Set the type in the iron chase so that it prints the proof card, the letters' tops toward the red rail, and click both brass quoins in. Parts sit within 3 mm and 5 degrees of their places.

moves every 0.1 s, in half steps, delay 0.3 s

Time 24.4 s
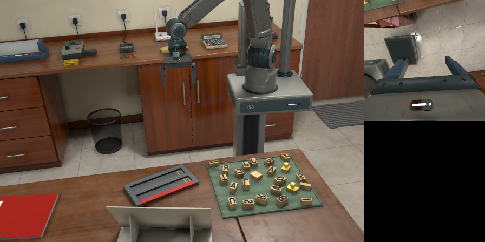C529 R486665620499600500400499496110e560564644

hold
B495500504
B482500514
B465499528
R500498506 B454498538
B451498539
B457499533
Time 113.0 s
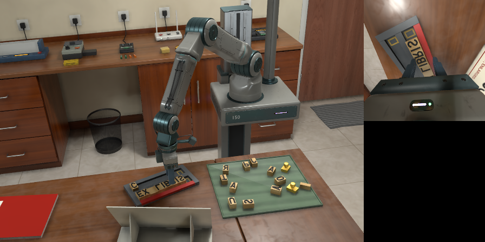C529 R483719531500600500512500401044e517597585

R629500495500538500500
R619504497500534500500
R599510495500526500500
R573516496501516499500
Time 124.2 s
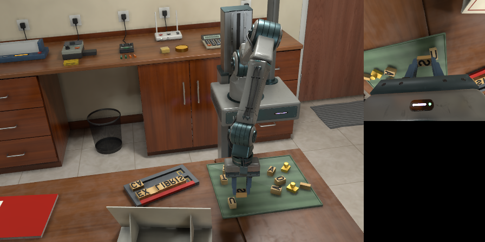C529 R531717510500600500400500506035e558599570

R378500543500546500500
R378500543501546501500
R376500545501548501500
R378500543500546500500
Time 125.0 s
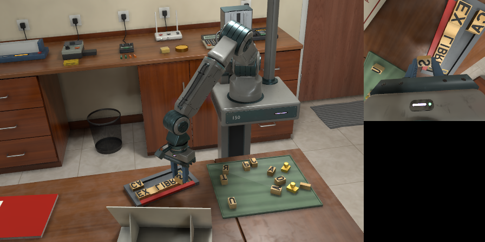C529 R478717529500600500426500568035e533604571

R426520525500526500500
R451524518499514501500
R475516510
hold
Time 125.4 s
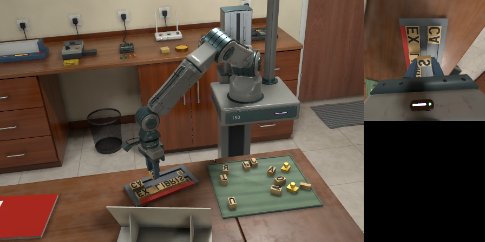C529 R456718538500600500449500586035e520611572

hold
hold
hold
hold
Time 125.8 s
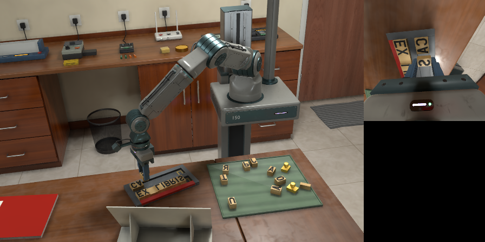C529 R451721540500600500453500588035e518613573

R501508499
R501516499
R501524499e501518490
R501526499
R500524500
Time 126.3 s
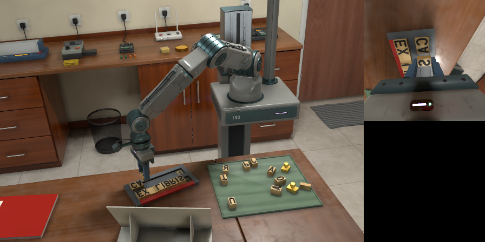C529 R451722539500600500452500588035e517614572

R497520500
R496514499
R497510497
hold
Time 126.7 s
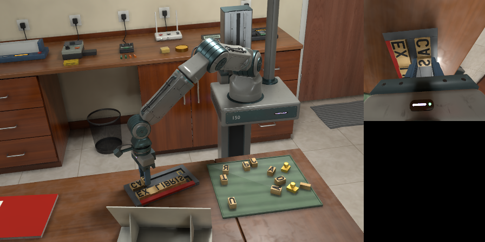C529 R451727539500600500452500588035e517618571

hold
hold
R500500500500500500510
R500500500500500500509
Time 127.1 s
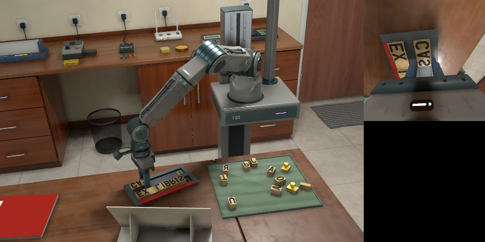C529 R451729539500600500452500588035e516619571

hold
hold
R504484498
R513460498
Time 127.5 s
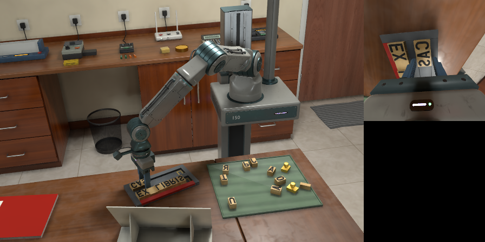C529 R451729539500600500453500588044e516619571

R545448495500496500500
R589460488500490500500
R621478482500484500500
R634490483501480499500
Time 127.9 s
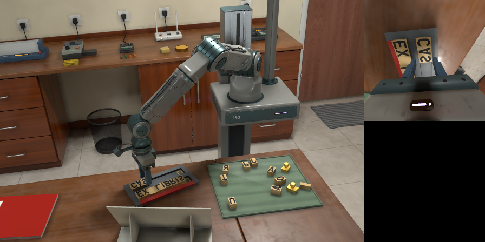C529 R455723538500600500452500588044e520613571

R634496483501478499500
R634500483500478500500e584466500
R634500483500478500500e585470501
R634500483500478500500e578474506
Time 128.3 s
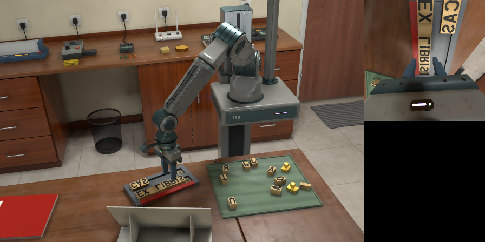C529 R482719534500600500440500580044e537602572

R632500482501480499500e573478509
R634500483501480499500
R634500483500478500500
R634500483500478500500
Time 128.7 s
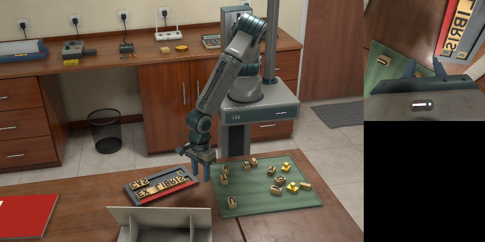C529 R510719530500600500428500569044e554596573

R632500482500478500500
R632500482500478500500
R628502483500478500500
R618504483500480500500
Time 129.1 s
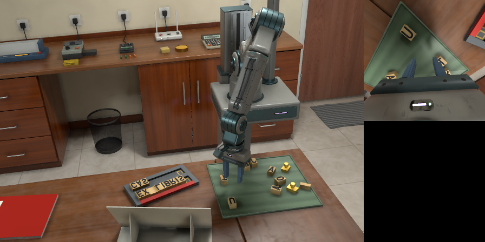C529 R539719526500600500418500557044e570593575

R597508485501486499500
R573516491501492499500e544516499
R545516495
R520508499
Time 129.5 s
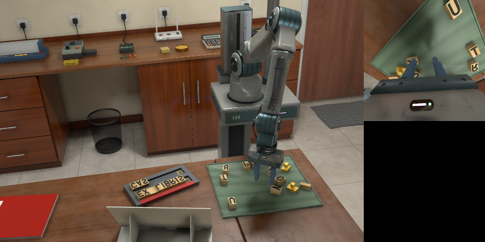C529 R564720522500600500411500545044e583594577

R503502500
hold
hold
R499510501500498500500
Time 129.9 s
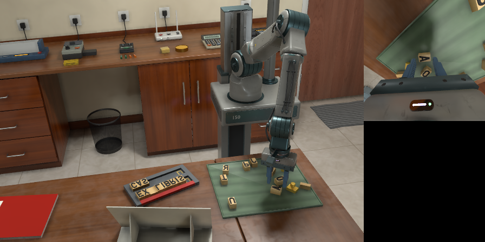C529 R570722522500600500410500544044e587596577

R497520500
R499528499
R500526500
R500520500
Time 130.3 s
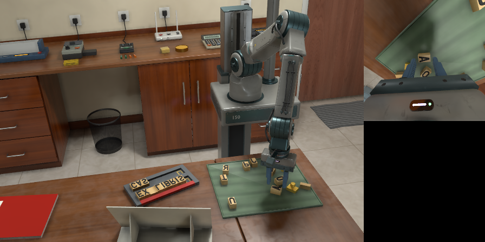C529 R570725522500600500410500543044e586597576

R500514500
hold
R500502500
R500500500500500500483
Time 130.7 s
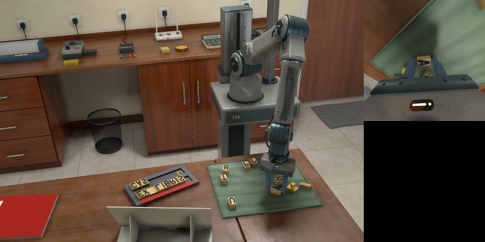C529 R570729522500600500410500543044e586600573

hold
hold
R500500500
hold
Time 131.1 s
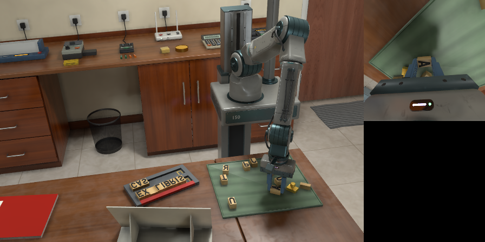C529 R570730522500600500410500543035e586601573

hold
R500470500
R490442502500496500500
R451436510500482500500
R410450516500464500500
R389472519500444500500
R385488520500430500500
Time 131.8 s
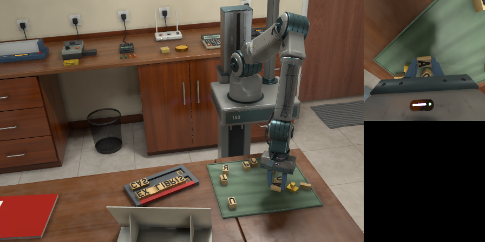C529 R568722522500600500409500540035e583594577

R386498519500424500500
R386500519500422500500
R386500519500422500500
R386498519499422501500
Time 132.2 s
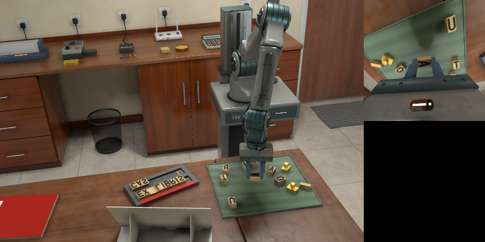C529 R545717526500600500400500498035e563589578

R385500520499422501500e413504513
R385500520500420500500
R386500519500420500500
R386498519500422500500
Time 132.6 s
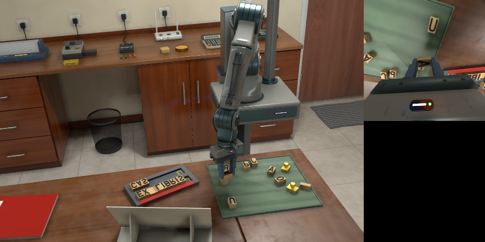C529 R521717530500600500417500444035e543589581

R388500520500422500500
R386500519499422501500
R386500519499422501500
R386500519500422500500
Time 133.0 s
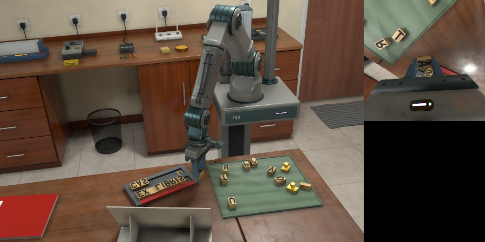C529 R496716535500600500462500407035e524592586

R392504518500424500500
R399510517500432500500
R421518513499454501500
R447524508499476501500
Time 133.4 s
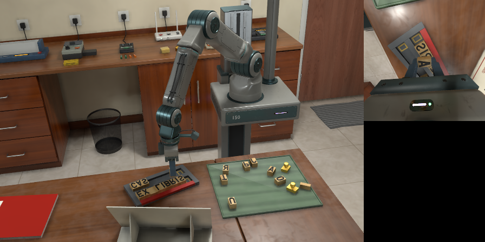C529 R472717539500600500519500402035e506598593

R475518504500490500500
hold
hold
hold
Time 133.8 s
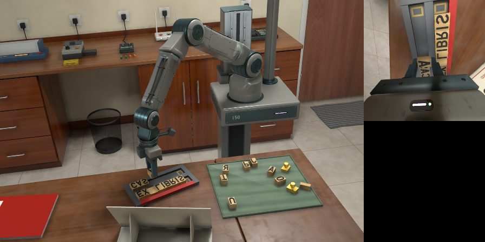C529 R457721542500600500547500412035e497605596

R500500500
hold
R500504500
R501512499e502506491
R501520499500498500500e501510490
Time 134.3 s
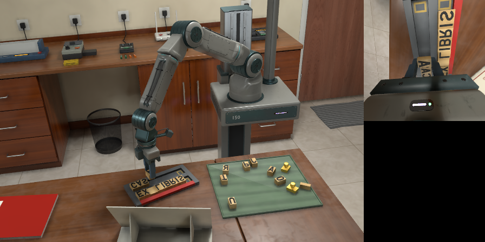C529 R457721542500600500547500412035e497605596

R501524499
R497524500
R497522500
R496518499
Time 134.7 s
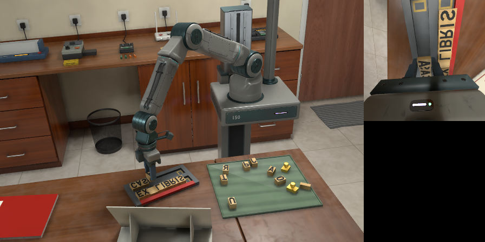C529 R457725542500600500548500412035e497607594

R496510499
R497506497
hold
hold
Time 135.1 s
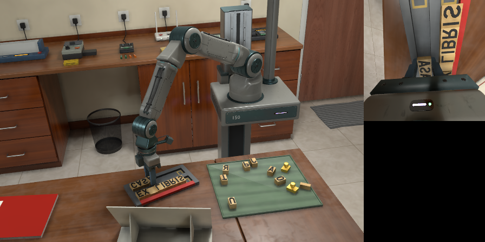C529 R456729542500600500548500412035e496610593

hold
R497500500500500500510
R497500500500500500509
hold
hold
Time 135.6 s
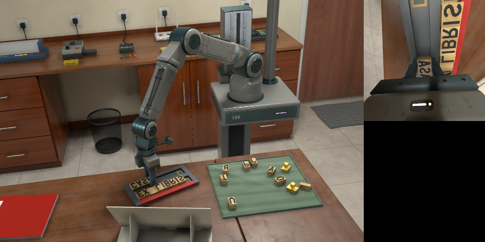C529 R456729541500600500548500412035e495610593

R506486500
R514462499
R542450498500498500500
R585458493500494500500
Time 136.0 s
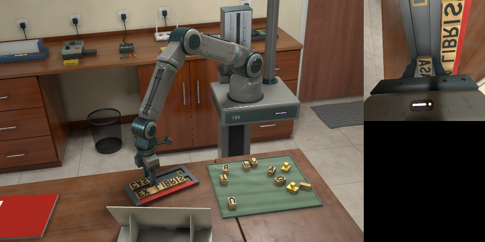C529 R456729541500600500548500412044e496609593

R616478488500488500500
R627490488500484500500
R628498489500482500500
R630500490500482500500
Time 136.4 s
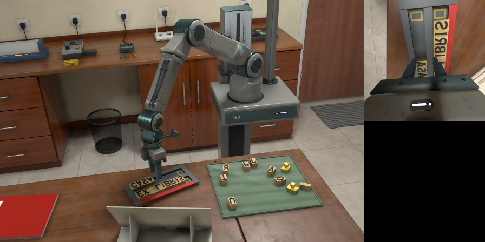C529 R468720540500600500550500414044e504599594

R631500489500482500500e567474477
R628500489501482499500e568478475
R628500489501482499500
R628500489500482500500
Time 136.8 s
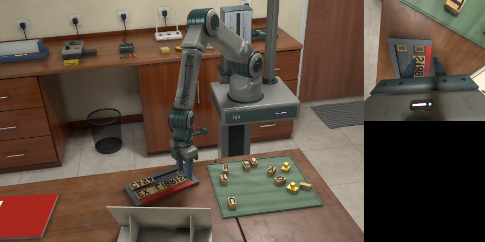C529 R496720537500600500561500421044e518592590

R628500489500482500500
R628500489500482500500
R627500488500482500500
R628500486500482500500
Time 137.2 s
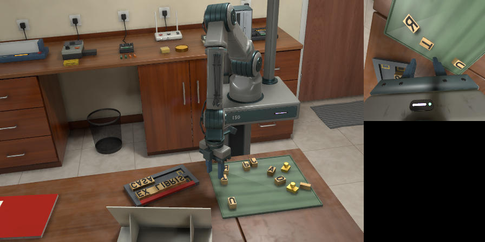C529 R524720535500600500571500430044e532588585

R630500488501482499500
R628500489501482499500
R628500489500482500500
R628500489500482500500e576508488
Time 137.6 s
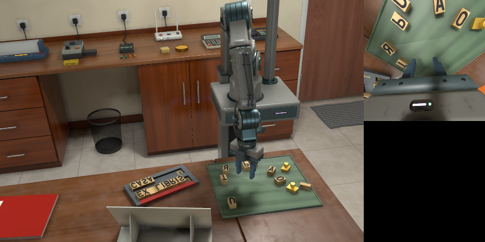C529 R551720532500600500580500440044e546588581

R623500489500484500500
R611502490499486499500
R592508491499488499500
R568516494
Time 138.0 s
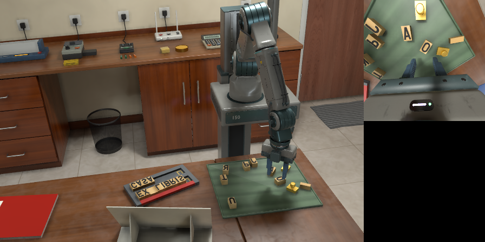C529 R579720529500600500587501451044e562590578

R542516495500498500500
R517508499
hold
hold
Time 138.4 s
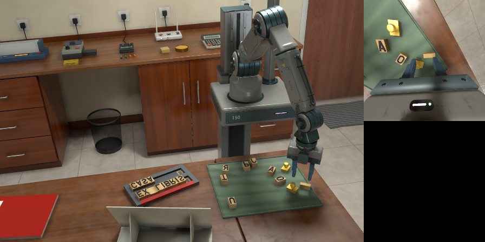C529 R596722527500600500590500457044e570594575

R500500500
R501506501
R503514503
R501522501
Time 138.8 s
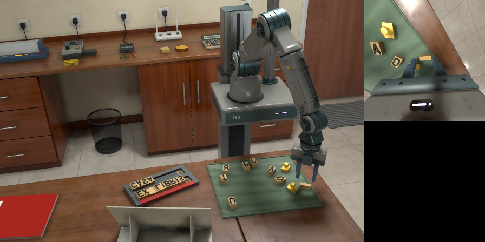C529 R597722527500600500590500457044e571594575

R500528500
R500524500
R500516500
R500510500
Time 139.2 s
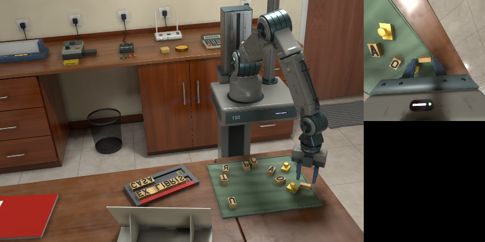C529 R598726528500600500590500457044e572597573

R500506500
hold
R500500500
R500500500500500500483
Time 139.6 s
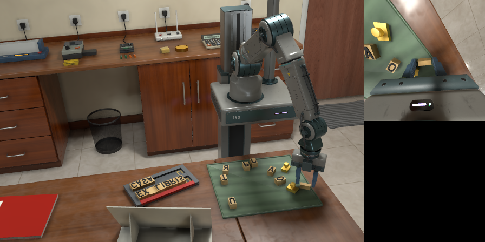C529 R598729527500600500590500457044e572598572

hold
hold
hold
hold
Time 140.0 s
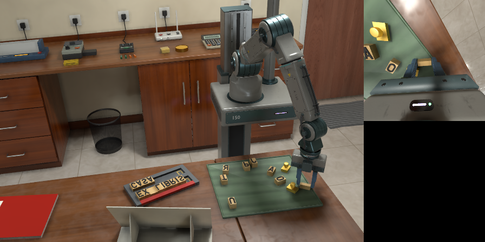C529 R598730527500600500590500457035e572598572

hold
R500470500
R490444502
R451438507500502500500
R410450510501506499500
R384470512501512499500
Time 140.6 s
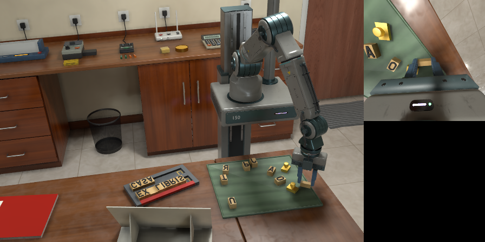C529 R597724528500600500590500457035e571594574

R376488515500516500500e439476523
R373498515500518500500e441484517
R372500514500518500500
R371500515501520501500
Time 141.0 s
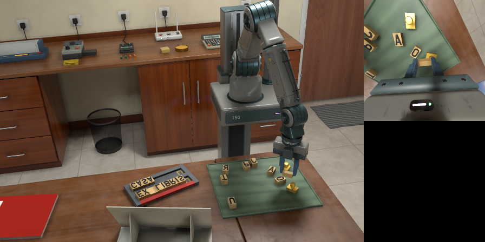C529 R575717530500600500587500450035e557587580

R372500517501520501500
R373500515500518500500
R372500514500518500500
R372500514500518500500
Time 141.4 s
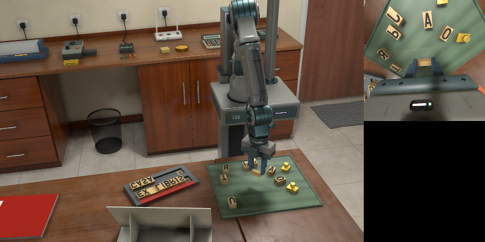C529 R548716534500600500579500439035e543585584

R372500514499518501500
R372500514499518501500
R372500514501518501500
R373500515501520501500e444518517
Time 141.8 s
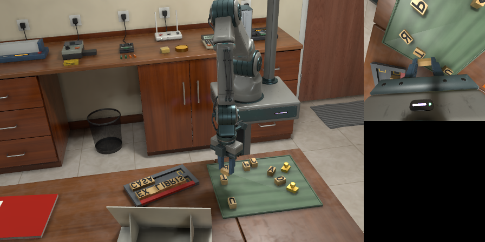C529 R520717537500600500570500429035e528586589

R373500515500520500500e444520517
R372500514500518500500e443524519
R373500515500518500500e443530516
R383504513500516500500
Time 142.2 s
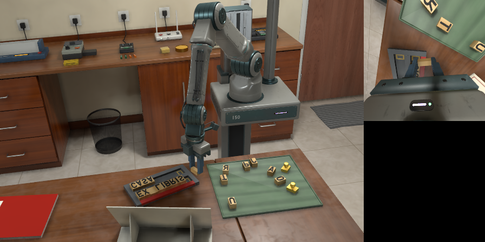C529 R493717540500600500559500419035e515590593

R399510511499514501500
R425520508
R451526504499504501500
R476518503
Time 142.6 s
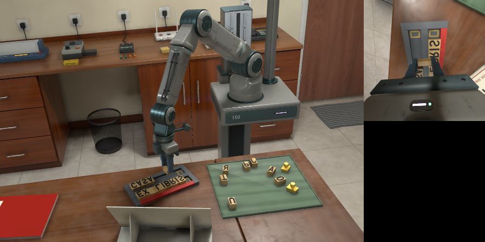C529 R468718544500600500549500413035e504597596

R492506500
hold
hold
R501508501
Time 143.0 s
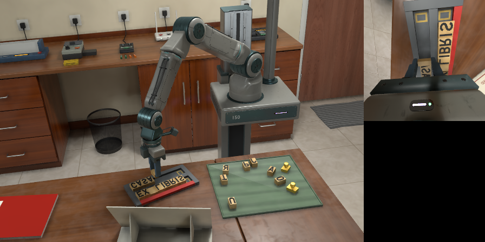C529 R461721544500600500548500412035e500601596

R503514500
R501522499
R500526500
R500526500
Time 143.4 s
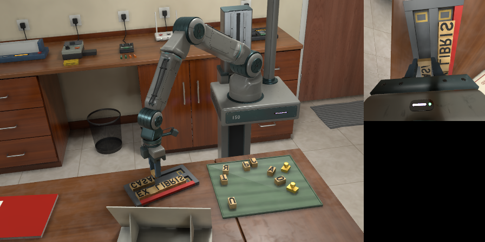C529 R461723544500600500548500412035e499602596

R499520499
R497514497
R494508497
hold
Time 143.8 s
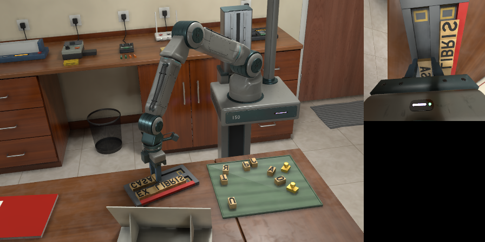C529 R461728544500600500548500412035e498605594

R500502500
hold
hold
R500502500501500499510
R500502500501500499509
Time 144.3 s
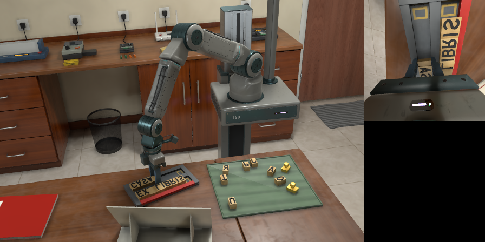C529 R461729544500600500548500412035e497606594

hold
hold
R504486501
R509464502
R534452507499508501500
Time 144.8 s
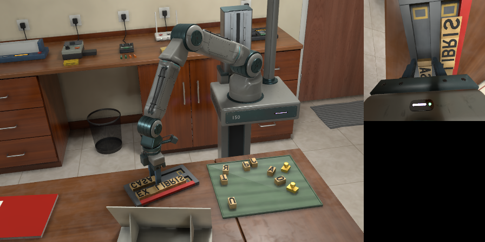C529 R461729544500600500548500412044e497607593

R574458513500520500500
R606474520500528500500
R619488524500534500500
R622496523500536500500e577454486
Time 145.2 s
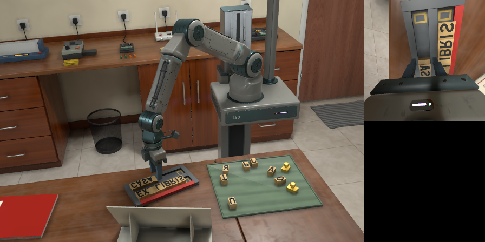C529 R466722545500600500544500410044e503598595

R623498522501538499500e580460483
R623500522501538499500
R620500525500536500500
R614502522500534500500
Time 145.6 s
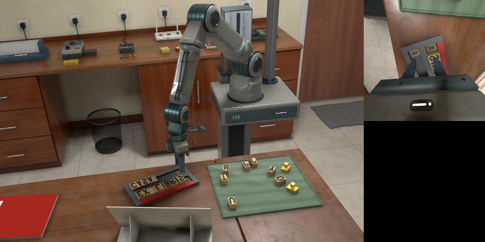C529 R491720549500600500520500402044e519587593

R606504520501532499500
R584510517501526499500
R563516514500516500500
R539514508500508500500
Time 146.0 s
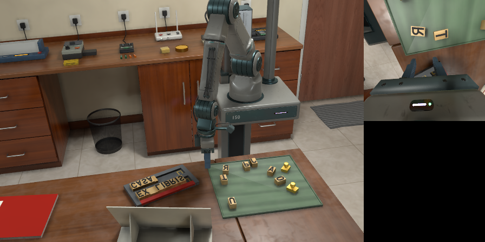C529 R516720554500600499494499400044e535582591

R517508502
hold
hold
hold
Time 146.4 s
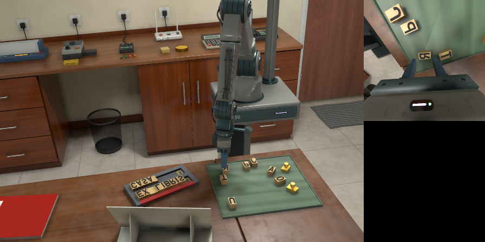C529 R528722556500600500483500402044e541582588

R501510499
R501520496500498500500
R501526496
R499526499
